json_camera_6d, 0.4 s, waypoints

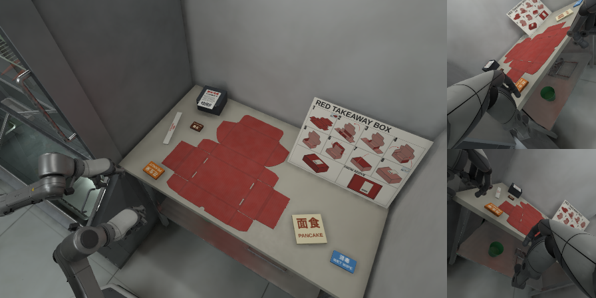R -304 265 962, 11 48 87, 60 -73 32, 28, tips 15 20 122, 17 81 123, 7 47 81, -11 43 71. L -423 126 1062, 7 56 83, -84 48 -25, 28, tips 15 -20 122, 16 -81 124, 7 -47 80, -11 -44 71. Base. Camera 1827, -2 -57 -82
{"right": {"position": [-0.304, 0.265, 0.962], "rotation": [-0.789, -0.490, 0.370, 0.604, -0.728, 0.324], "gripper": 0.028, "thumb": [0.015, 0.020, 0.122], "index": [0.017, 0.081, 0.123], "middle": [0.007, 0.047, 0.081], "ring": [-0.011, 0.043, 0.071]}, "left": {"position": [-0.423, 0.126, 1.062], "rotation": [0.533, 0.682, -0.501, -0.843, 0.476, -0.249], "gripper": 0.028, "thumb": [0.015, -0.020, 0.122], "index": [0.016, -0.081, 0.124], "middle": [0.007, -0.047, 0.080], "ring": [-0.011, -0.044, 0.071]}, "base": [0.000, 0.000, 0.000]}

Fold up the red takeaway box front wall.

{"right": {"position": [-0.303, 0.265, 0.962], "rotation": [-0.791, -0.491, 0.365, 0.603, -0.727, 0.328], "gripper": 0.028, "thumb": [0.014, 0.020, 0.122], "index": [0.017, 0.082, 0.123], "middle": [0.007, 0.047, 0.081], "ring": [-0.011, 0.043, 0.071]}, "left": {"position": [-0.423, 0.126, 1.061], "rotation": [0.533, 0.683, -0.500, -0.844, 0.475, -0.250], "gripper": 0.028, "thumb": [0.015, -0.020, 0.122], "index": [0.016, -0.081, 0.124], "middle": [0.006, -0.047, 0.080], "ring": [-0.011, -0.044, 0.071]}, "base": [0.071, -0.078, -0.030]}
